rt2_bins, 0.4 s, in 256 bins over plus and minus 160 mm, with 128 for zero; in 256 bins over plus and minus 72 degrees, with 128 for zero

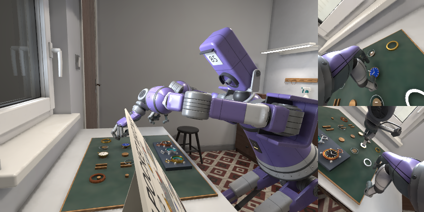R 462 -240 861, 0 0 -100, 98 18 0, 29, tips 16 17 107, 16 77 108, 6 43 74, -10 40 66. L 646 -119 823, -1 0 -100, -97 -26 1, 29, tips 16 -16 107, 16 -77 108, 6 -43 74, -10 -40 66. Base. Camera 675 716 1114, -21 -96 -15, -98 21 3

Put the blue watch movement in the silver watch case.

0 128 128 128 128 128 128 179 128 128 128 128 128 128 128 128 128 128 128 128 128 128 124 128 128 129 178 128 128 128 128 128 128 128 128 128 128 128 128 128 128 128
